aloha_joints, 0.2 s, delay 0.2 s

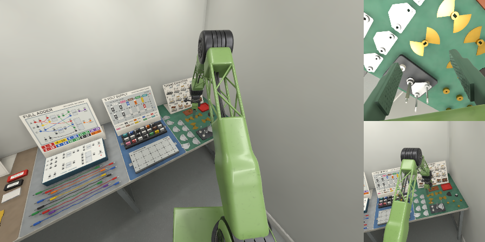R joints -5 53 95 0 32 -79, 920 68 149, 0 0 -100, 99 -11 0, 76. Torso joints 816. Base. Head -1 44. Camera 22 193 919, 72 -1 -69, -2 -100 0
[-0.080, 0.921, 1.657, -0.004, 0.562, -1.381, 0.73, 0.816, 0.000, 0.000, 0.000, -0.020, 0.760]

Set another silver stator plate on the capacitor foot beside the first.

[-0.188, 1.010, 1.499, -0.004, 0.626, -0.817, 0.73, 0.816, 0.000, 0.000, 0.000, -0.023, 0.760]
